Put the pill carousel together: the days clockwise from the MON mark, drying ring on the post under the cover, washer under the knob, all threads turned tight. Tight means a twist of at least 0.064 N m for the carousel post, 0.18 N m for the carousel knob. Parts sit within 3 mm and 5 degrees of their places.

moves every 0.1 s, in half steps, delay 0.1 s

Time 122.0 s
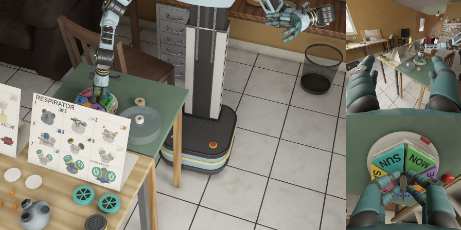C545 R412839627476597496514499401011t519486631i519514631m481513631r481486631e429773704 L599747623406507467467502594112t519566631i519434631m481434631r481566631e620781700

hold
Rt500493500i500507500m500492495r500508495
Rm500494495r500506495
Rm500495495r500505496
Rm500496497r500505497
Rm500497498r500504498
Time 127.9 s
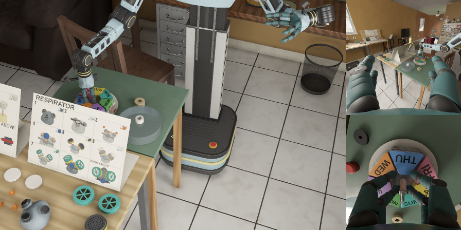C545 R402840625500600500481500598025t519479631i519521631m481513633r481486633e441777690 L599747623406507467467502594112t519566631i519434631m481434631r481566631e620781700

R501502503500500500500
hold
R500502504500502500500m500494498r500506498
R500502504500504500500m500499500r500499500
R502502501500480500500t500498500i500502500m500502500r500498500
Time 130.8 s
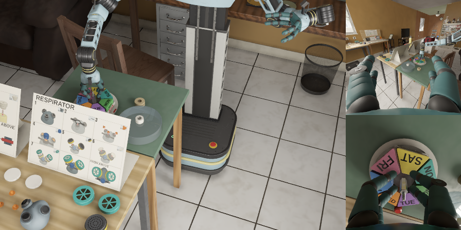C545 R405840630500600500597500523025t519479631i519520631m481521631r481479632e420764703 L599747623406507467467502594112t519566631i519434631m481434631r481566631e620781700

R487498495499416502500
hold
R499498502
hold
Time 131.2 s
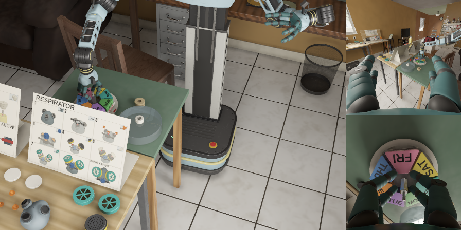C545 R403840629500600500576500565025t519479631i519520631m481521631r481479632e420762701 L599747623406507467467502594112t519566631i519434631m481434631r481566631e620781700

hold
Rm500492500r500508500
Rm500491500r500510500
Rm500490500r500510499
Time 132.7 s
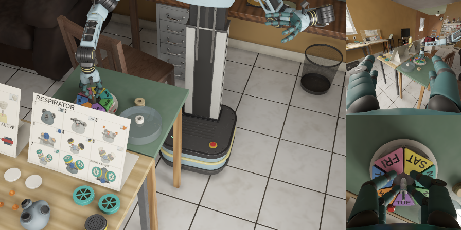C545 R405839630500600499598500520025t519479631i519520631m481514633r481487633e420763703 L599747623406507467467502594112t519566631i519434631m481434631r481566631e620781700

R525502496500658500500
R524502490500656500500
R520500486501656498500
R517502482501656498500
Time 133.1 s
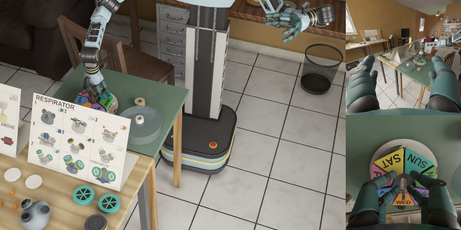C545 R409839629499600500578501438025t519479631i519520631m481514633r481487633e423767703 L599747623406507467467502594112t519566631i519434631m481434631r481566631e620781700

R512502479500658500500
R506502478500658500500
R499502477500658500500
R495502476500656500500
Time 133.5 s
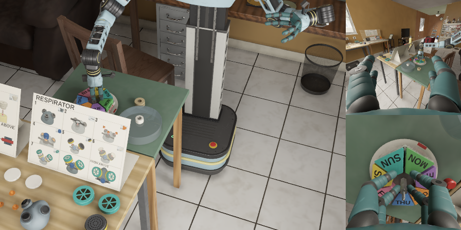C545 R411839626500600501502501400025t519479631i519520631m481514633r481487633e428771700 L599747623406507467467502594112t519566631i519434631m481434631r481566631e620781700

R489502478499656502500
R485502482499656502500
R481502485499656502500
R476502489499656502500
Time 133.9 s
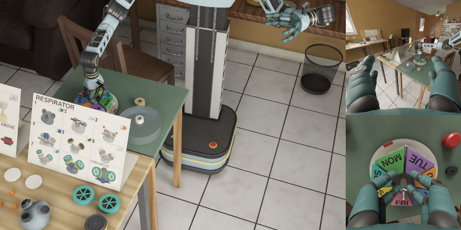C545 R410839622500600501424500435025t519479631i519520631m481514633r481487633e433773694 L599747623406507467467502594112t519566631i519434631m481434631r481566631e620781700

R475500495499656502500e517502478
R474500501499656502500
R474502506497656501500
R475502511499656502500
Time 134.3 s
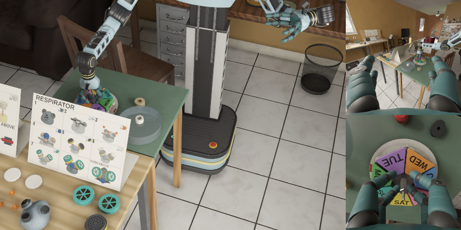C545 R406840621500600501401500516025t519479631i519520631m481514633r481487633e436774690 L599747623406507467467502594112t519566631i519434631m481434631r481566631e620781700

R479502516499656502500
R484502521500656500500
R489502524500648500500
R494502519500608500500
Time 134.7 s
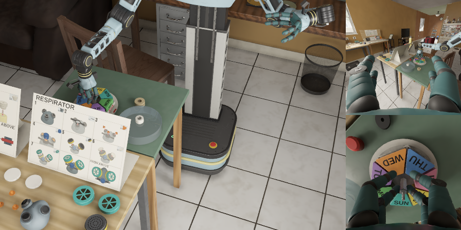C545 R402840623501600500449500586025t519479631i519520631m481513633r481487633e439775689 L599747623406507467467502594112t519566631i519434631m481434631r481566631e620781700

hold
R499502506501524503500
hold
hold
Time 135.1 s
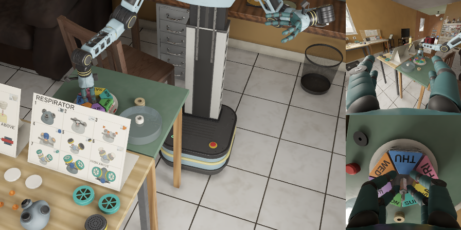C545 R402840625500600500484500599025t519479631i519520631m481513633r481487633e442777690 L599747623406507467467502594112t519566631i519434631m481434631r481566631e620781700

R501502503500498500500
R501502503500500500500m500494498r500506498
R501502503500504500500m500501500r500501500
R501500498500478500500t500498500i500502500m500502500r500498500
R503500490500430500500t500497500i500503500m500504500r500497500
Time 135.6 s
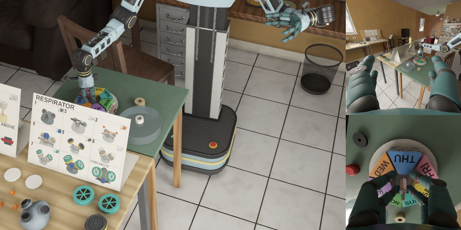C545 R402840625500600500486500599025t519479631i519520631m481514633r481486633e442777690 L599747623406507467467502594112t519566631i519434631m481434631r481566631e620781700

R506498485500384500500t500499500i500499500e475484500
R513498482500356500500t500501500e472482500
R518498485500346500500t500502500i500498500m500507499r500494499
R520498488500344500500m500506499
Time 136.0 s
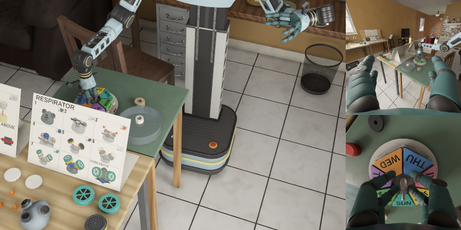C545 R403840623500600500440500580027t519478631i519521631m481517633r481483633e439775689 L599747623406507467467502594112t519566631i519434631m481434631r481566631e620781700

R523498492498344499500m500503499r500496499
R524498498498344499500m500500499r500499499
R525498505499344497500i500501500m500499499r500501499
R523498508501344498500m500499499
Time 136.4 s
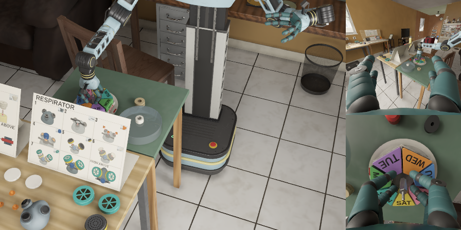C545 R406840621499600500400499505025t519479631i519520631m481522632r481478632e436774691 L599747623406507467467502594112t519566631i519434631m481434631r481566631e620781700

R522498515501344498500
R518498517500344500500
R515498522500344500500
R511500525501344498500
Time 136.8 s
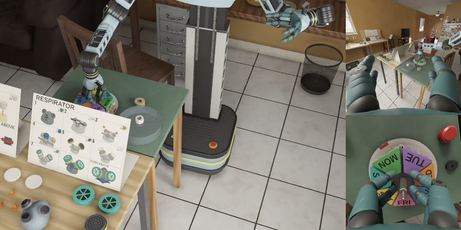C545 R410840623499600500432500427026t519479631i519521631m481521631r481479631e432773695 L599747623406507467467502594112t519566631i519434631m481434631r481566631e620781700

R506500526501344498500
R499500527501344498500
R492500526501344498500
R489498524501344498500
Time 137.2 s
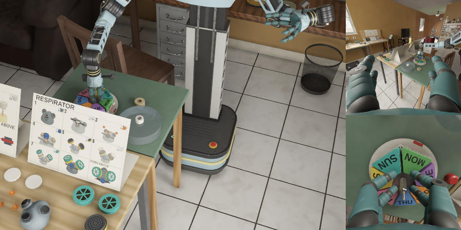C545 R411840626499600500513500401026t519479631i519521631m481521631r481479631e428771700 L599747623406507467467502594112t519566631i519434631m481434631r481566631e620781700

R484498521501344498500
R481498517500344500500
R479498513500342500500
R477498508500342500500
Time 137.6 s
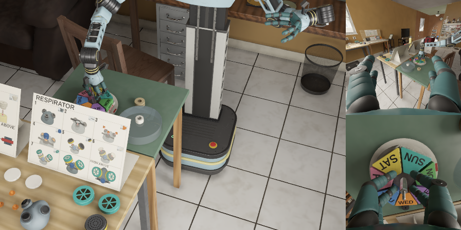C545 R409840630500600500585500447026t519479631i519521631m481521631r481479631e423767703 L599747623406507467467502594112t519566631i519434631m481434631r481566631e620781700

R477498501500342500500
R477500496500344500500
R481498494500370500500
R488498498500416500500
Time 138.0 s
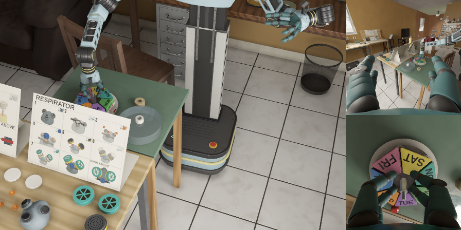C545 R405840630500600500595500531026t519479631i519521631m481521631r481479631e420763702 L599747623406507467467502594112t519566631i519434631m481434631r481566631e620781700

hold
R497498501499488502500
hold
hold
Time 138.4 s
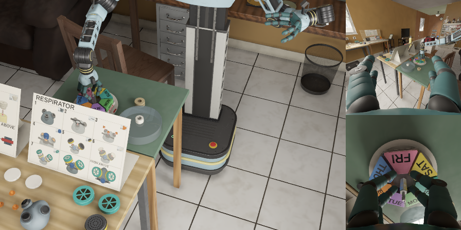C545 R403840630501600500577500563026t519479631i519521631m481521631r481479631e420762701 L599747623406507467467502594112t519566631i519434631m481434631r481566631e620781700

Rm500492500r500508500
Rm500491500r500509500
Rm500491500r500509500
Rm500490499r500509499
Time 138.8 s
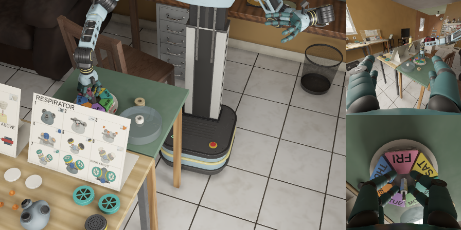C545 R403840629500600500577500563026t519479631i519521631m481517631r481483631e420762701 L599747623406507467467502594112t519566631i519434631m481434631r481566631e620781700

Rm500490498r500511498
Rm500488497r500512497
hold
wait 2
R508502507500548500500
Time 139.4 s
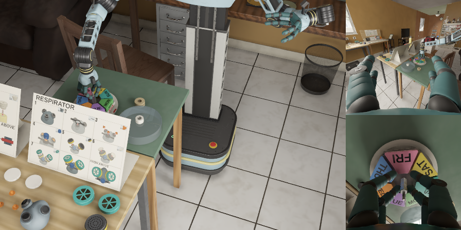C545 R403839629500600500577500563026t519479631i519521631m481514633r481487633e420762701 L599747623406507467467502594112t519566631i519434631m481434631r481566631e620781700

R515502511500598500500
R522502510500638500500
R526502508500652500500
R527502501500656500500
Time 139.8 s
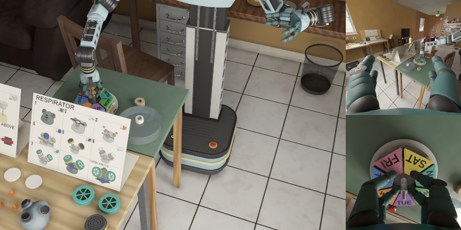C545 R405839630500600500596500528026t519479631i519521631m481514633r481487633e420763703 L599747623406507467467502594112t519566631i519434631m481434631r481566631e620781700

R526502494500656500500
R523502488501656498500
R521502484501656498500
R516502479498658499500e525520480
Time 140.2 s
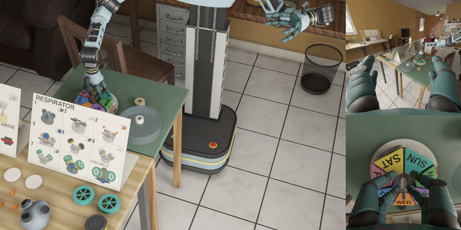C545 R409839629500600500577500437026t519479631i519521631m481514633r481487633e423767703 L599747624406507467467502594112t519566631i519434631m481434631r481566631e620781700

R511502476500658500500
R503502474500658500500
R499502474500658500500
R491502474497656501500
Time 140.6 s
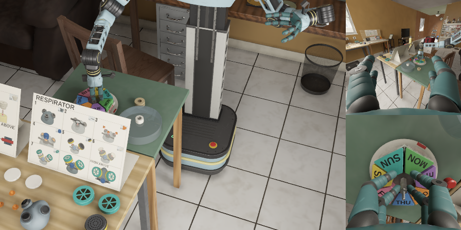C545 R411839626500600501500501400026t519479631i519521631m481514633r481487633e427770699 L600747624406507467467502594112t519566631i519434631m481434631r481566631e620781700

R488502477497656501500
R481502480497656501500
R478502485500656500500
R475502491500656500500
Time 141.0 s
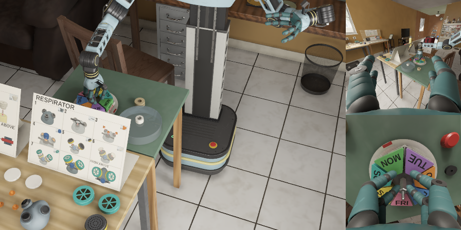C545 R409839622500600500424500436026t519479631i519521631m481513633r481486633e432772694 L600747623406507467467502594112t519566631i519434631m481434631r481566631e620781700

R472502496499656502500
R472502500499656502500
R473502508499656502500
R474502513499656502500
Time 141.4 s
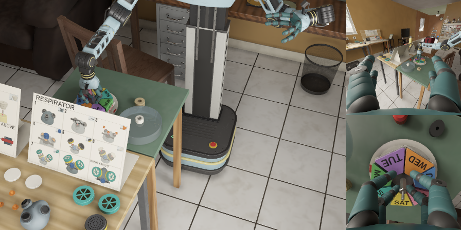C545 R405839621500600500402500518026t519479631i519521631m481513633r481486633e436773690 L600747623406507467467502594112t519566631i519434631m481434631r481566631e620781700

R477502517499656502500
R483502522501656503500e518516505
R489502524501648503500e518518508
R494502519501606503500
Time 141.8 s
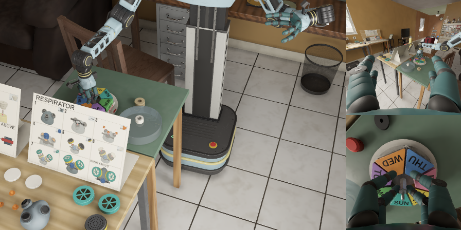C545 R402839623500600500450500587026t519479631i519521631m481513633r481486633e439775689 L599747623406507467467502594112t519566631i519434631m481434631r481566631e620781700

R498502512500560500500
hold
hold
hold
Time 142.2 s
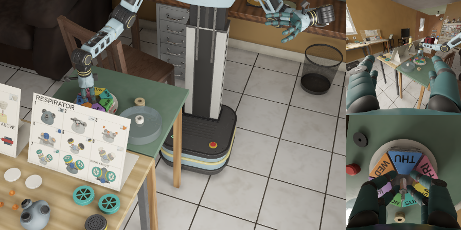C545 R402840625500600500485500599026t519479631i519521631m481513633r481486633e441777690 L599747623406507467467502594112t519566631i519434631m481434631r481566631e620781700

hold
R498502503500502500500m500495498r500506498
R499502502500498500500m500501500r500501500
R502502497499458502500t500498500i500502500m500502500r500498500
R505502487501410503500t500497500i500503500m500503500r500497500
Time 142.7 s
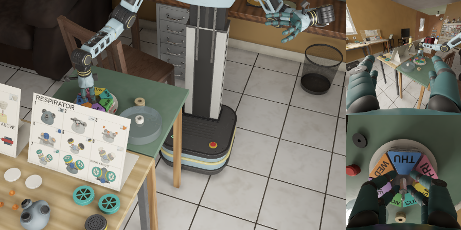C545 R402840625500600500486500599026t519479631i519521631m481514633r481485633e441777690 L599747623406507467467502594112t519566631i519434631m481434631r481566631e620781700

R510500483499372502500t500501500i500499500
R513498482500356500500t500501500
R520498486500352500500
R522496489500350500500m500502499r500499499
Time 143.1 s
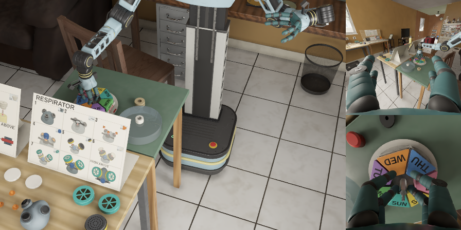C545 R403840622500600500427499568026t519479631i519521631m481517633r481483633e439775690 L599747623406507467467502594112t519566631i519434631m481434631r481566631e620781700

R525498493500350500500m500505499r500495499
R525498500501350498500t500501500m500506499r500495499
R525498505501350498500m500503499r500497499
R524498511501350498500r500500499
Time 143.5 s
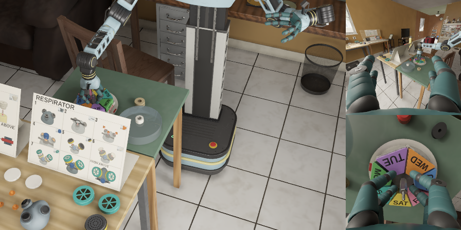C545 R407840621499600500400499491025t519479631i519520631m481521632r481479632e436774691 L599747623406507467467502594112t519566631i519434631m481434631r481566631e620781700

R522498515501350498500e471488527
R517498519501350498500
R512500523501350498500m500499500
R510500524501350498500
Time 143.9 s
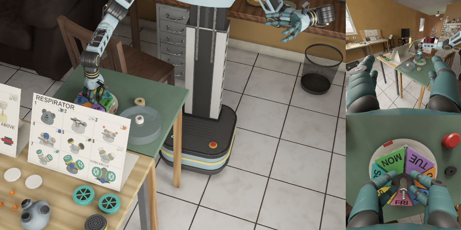C545 R410839623499600500441499419025t519480631i519520631m481521631r481479632e432773695 L599747623406507467467502594112t519566631i519434631m481434631r481566631e620781700

R504500525501350498500
R500498525501350498500
R494498527501350498500
R491498525501348498500
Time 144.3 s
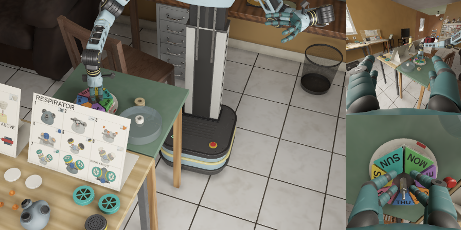C545 R411840627499600500521500402025t519480631i519520631m481520631r481479631e427770700 L599747623406507467467502594112t519566631i519434631m481434631r481566631e620781700

R485500522501348498500
R484500516500356500500
R487500511500396500500
hold
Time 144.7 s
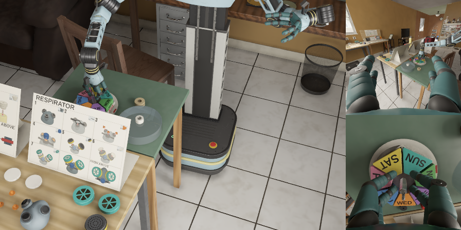C545 R409840630500600500586500449025t519480631i519520631m481520631r481479631e423766703 L599747623406507467467502594112t519566631i519434631m481434631r481566631e620781700

R498498503
hold
hold
hold
Rm500490500r500510500
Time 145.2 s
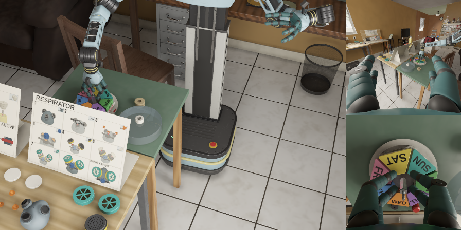C545 R408840630500600500593500464025t519480631i519520631m481520631r481479631e422765703 L599747623406507467467502594112t519566631i519434631m481434631r481566631e620781700

hold
Rm500490499r500510499
Rm500489498r500511498
Rm500488497r500513497
Rm500488496
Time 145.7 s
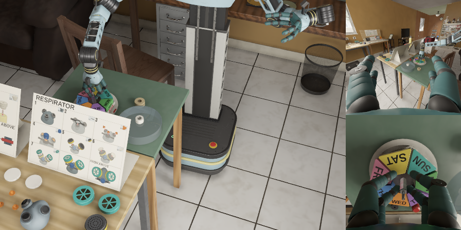C545 R408839630500600500593500464025t519480631i519520631m481513633r481486633e422765703 L599747623406507467467502594112t519566631i519434631m481434631r481566631e620781700

Rr500512496
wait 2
R508500498500548500500
R516500493500598500500
R519500488500638500500
R518502480500654500500
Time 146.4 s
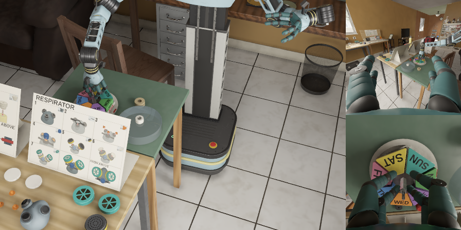C545 R409839630500600500584500446025t519480631i519520631m481513633r481487633e422766703 L599747623406507467467502594112t519566631i519434631m481434631r481566631e620781700

R513502477500658500500
R508502474500658500500
R500500475498658499500
R494500474497658501500
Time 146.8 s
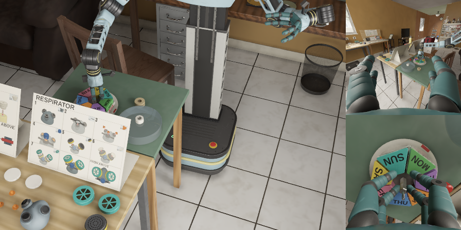C545 R411840626500600501513501401025t519480631i519520631m481513633r481486633e427770699 L599747623406507467467502594112t519566631i519434631m481434631r481566631e620781700

R488500477499658502500
R482502479499658502500
R479502484499658502500
R475502488497658501500
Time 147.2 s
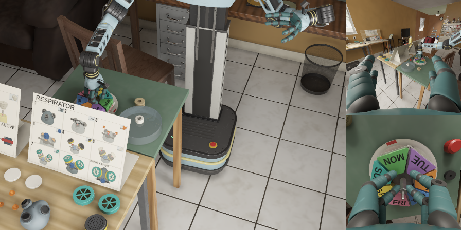C545 R410840622500600501431500427025t519480631i519520631m481513632r481486633e433773694 L599747623406507467467502594112t519566631i519434631m481434631r481566631e620781700

R472500496497658501500
R474500501499650502500e513504489
R481502505499608502500
R488502505499560502500
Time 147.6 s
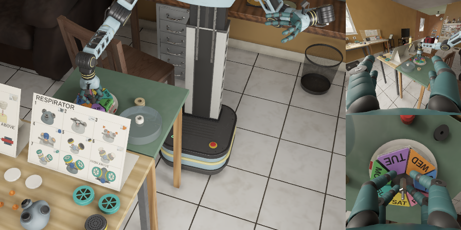C545 R406840621501600500400500507025t519480631i519520631m481513632r481486633e436773690 L599747623406507467467502594112t519566631i519434631m481434631r481566631e620781700

hold
hold
hold
hold
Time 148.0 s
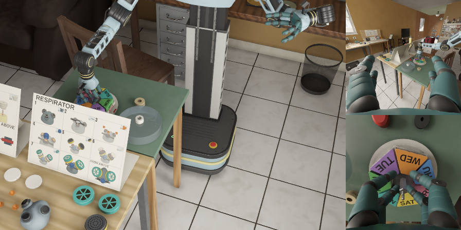C545 R405840621500600500406500533025t519480631i519520631m481513632r481486633e436774690 L600747623406507467467502594112t519566631i519434631m481434631r481566631e620781700

R496500502500514500500
R494500503500530500500
R493500505500542500500
R492502507499548502500
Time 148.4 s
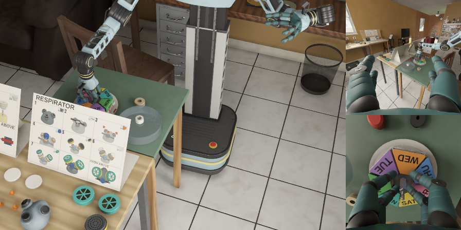C545 R404840621500600500409500542025t519480631i519520631m481513632r481486633e437774690 L599747623406507467467502594112t519566631i519434631m481434631r481566631e620781700

R492502507499550502500
R492502507500550500500
R493500508500550500500
R493500508500550500500
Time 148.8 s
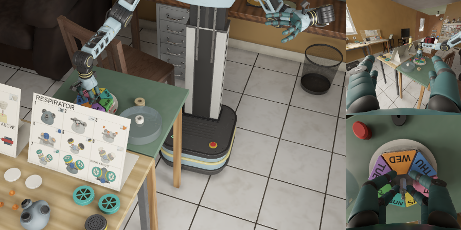C545 R403840622500600500425500566025t519480631i519520631m481513632r481486633e438774689 L600747623406507467467502594112t519566631i519434631m481434631r481566631e620781700

R492502509499550502500
R494500510499550502500
R494500510500550500500
R494500510500550500500
